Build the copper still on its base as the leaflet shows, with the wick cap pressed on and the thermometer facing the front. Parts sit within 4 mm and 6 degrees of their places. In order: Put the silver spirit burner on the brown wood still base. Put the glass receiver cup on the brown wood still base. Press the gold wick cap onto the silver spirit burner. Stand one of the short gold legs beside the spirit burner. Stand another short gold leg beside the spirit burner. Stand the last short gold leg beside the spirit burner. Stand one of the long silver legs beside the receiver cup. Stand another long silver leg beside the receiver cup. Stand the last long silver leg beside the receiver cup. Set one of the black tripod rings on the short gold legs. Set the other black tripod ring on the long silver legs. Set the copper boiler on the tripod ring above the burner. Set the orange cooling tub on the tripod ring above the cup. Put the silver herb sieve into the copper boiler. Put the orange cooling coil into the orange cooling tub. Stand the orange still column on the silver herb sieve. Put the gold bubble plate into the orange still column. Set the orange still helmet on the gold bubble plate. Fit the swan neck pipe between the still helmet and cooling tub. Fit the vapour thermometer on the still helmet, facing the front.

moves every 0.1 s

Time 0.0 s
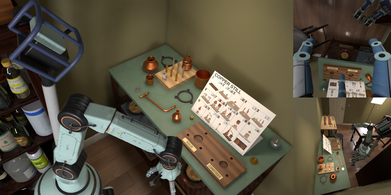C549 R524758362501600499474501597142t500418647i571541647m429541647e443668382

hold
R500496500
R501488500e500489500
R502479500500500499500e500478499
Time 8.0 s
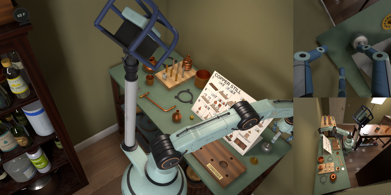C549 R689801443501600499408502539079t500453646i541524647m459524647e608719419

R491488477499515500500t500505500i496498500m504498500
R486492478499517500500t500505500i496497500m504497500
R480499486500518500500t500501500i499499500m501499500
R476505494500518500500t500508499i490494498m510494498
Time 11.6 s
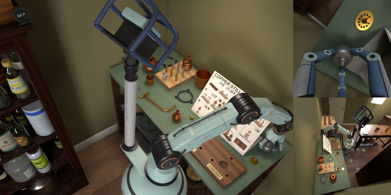C549 R673810434501600500429501571047t500470646i527516646m471517646e601702414

R476479471501500501500
R469478467501500501500
R463480467501500501500
R458485472501500502500
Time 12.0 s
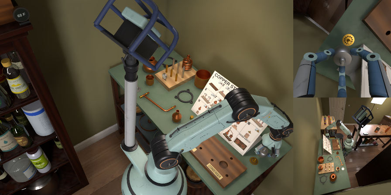C549 R658801419500600502429499571047t500470646i527516646m471517646e592686407

R453491485501500502500
R450496499
R449498512
R449500519
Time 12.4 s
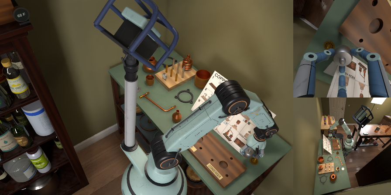C549 R639799419499600503429498571047t500470646i527516646m471517646e580674405

R451501524500499501500
R453501526
R454502527
R454503528
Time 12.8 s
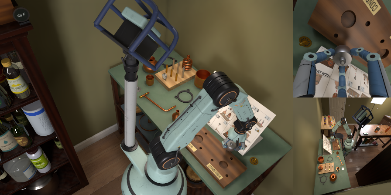C549 R616800431499600503429498570047t500470646i527516646m471517646e569668410

R454503527499500500500
R454504526
R453506526499500500500
R454508525
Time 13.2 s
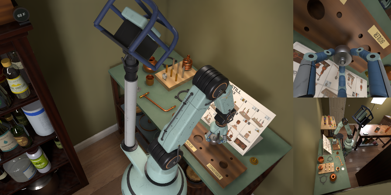C549 R595802443500600501429500570047t500470646i527516646m471517646e560665415

R458508521500500500500
R463508517499500500500
R471507513
R478506510500500500500
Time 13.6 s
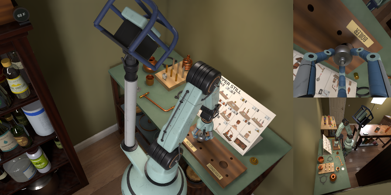C549 R582805449501600500429501570047t500470646i527516646m471517646e555665421

R488504505
hold
hold
hold
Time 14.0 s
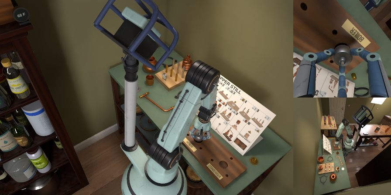C549 R579806450501600500429501570047t500470646i527516646m471517646e554665422

hold
R500501500
R501502500501500500500
R501503500
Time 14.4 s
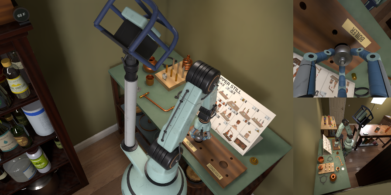C549 R579807451501600501429500570047t500470646i527516646m471517646e555665423

R500504499m520490492
R500505499
R500505500
R500505501
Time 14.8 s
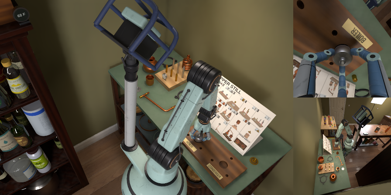C549 R579809450501600501429500570047t500470646i528516646m471517646e556666424

R500505500
R500504500
R500504500
R500505500
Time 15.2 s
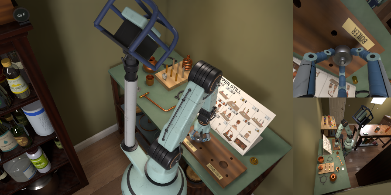C549 R579812450501600501429500570047t500470646i528516646m472517646e557668426

R500505500
R500505500
R500504500
hold
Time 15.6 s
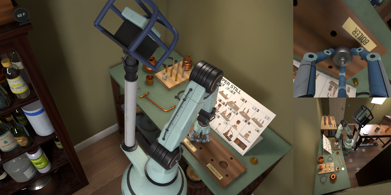C549 R579813450501600501429500570047t500470646i528516646m472517646e559669427

R500501500
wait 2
Rt500508498i490494497m510494497
R500500500t500501500i499500500m501500500
R500499500t500498500i502501500m498501500
R500498500t500496500i503502500m497502500
R499491500t500488500i508505500m491505500
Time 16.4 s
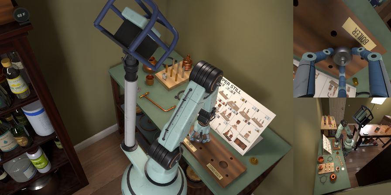C549 R579813450501600501429500570054t500466647i531518647m469519646e559669427

R499482500t500488500i509505500m491505500
R500476500t500492500i506503500m495502500
R500474500t500498500i502501500m499500500
R500483500
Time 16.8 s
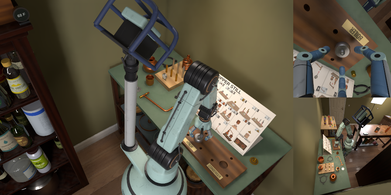C549 R579803450501600501429500570071t500457647i537522647m462522647e552663420

hold
hold
hold
R503494500500499499500t500501500
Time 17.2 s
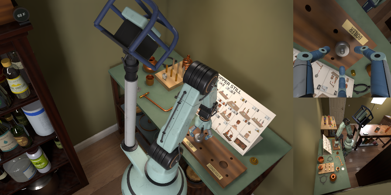C549 R579802450501600501428500570070t500457647i537522647m463522647e551662419

R507487501499498499500t500505499i494496499m506497499
R514482502499496498500t500503500i497498500m503498500
R521481504498494498500t500506499i492495499m508496499
R528479505497492497500t500499500i501500500m500500501
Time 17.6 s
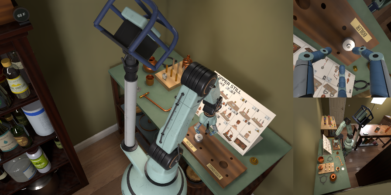C549 R586794452504600499424504564058t500462646i532518646m468519646e549661415

R534477506497490496500t500499500
R538475507497489496500
R538477506496489496500m498501500
R537479506496490496500
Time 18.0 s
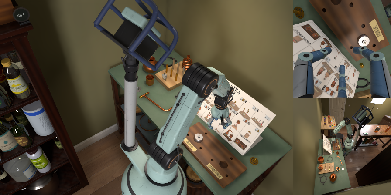C549 R602783454510599495415511551063t500460646i535520646m466520647e550661414

R535481506496491496500
R530484506497493497500
R523487504498495498500
R513493502
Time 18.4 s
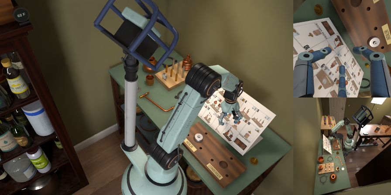C549 R614777456514599492411516542063t500460646i535520646m465520647e553662415

R505498501500499499500
hold
hold
hold
